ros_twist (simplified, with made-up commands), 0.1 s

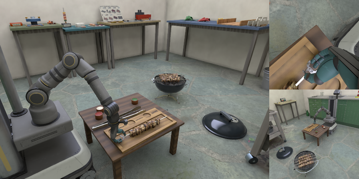R 387 -294 338, 67 0 -74, -74 -1 -67, 27, tips 13 17 104, 18 59 105, 4 54 104. Base. Camera 11 -939 1019, 53 73 -44, 81 -59 -1

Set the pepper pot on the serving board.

twist: {linear: {x: -0.066, y: -0.002, z: 0.073}, angular: {x: 0.00, y: 0.00, z: 0.00}}
gripper: {position: 0.025}
thumb: {thumb_x: 0.000, thumb_y: 0.000, thumb_z: 0.000}
index: {index_x: 0.000, index_y: 0.000, index_z: 0.000}
middle: {middle_x: 0.000, middle_y: 0.000, middle_z: 0.000}
cmd_vel: {linear: {x: 0.000, y: 0.000}, angular: {z: 0.00}}
